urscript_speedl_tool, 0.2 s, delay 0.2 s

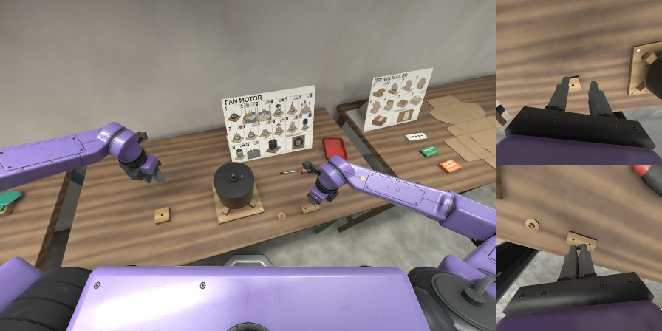R 250 631 249, 0 100 0, 71 0 70, 7. L -331 547 292, 0 100 0, 99 0 -11, 38. Base. Head 0 57. Camera 719, 0 84 54, 100 0 0

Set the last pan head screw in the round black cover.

speedl(in_tool([0.097, -0.149, -0.109, 0.01, 0.00, 0.89]), a=5) # right
rq_move(255) # right
speedl(in_tool([0.000, 0.000, 0.000, 0.00, 0.00, 0.00]), a=5) # left
rq_move(152) # left
set_base([0.000, 0.000, 0.00])
set_head([0.00, 0.00])
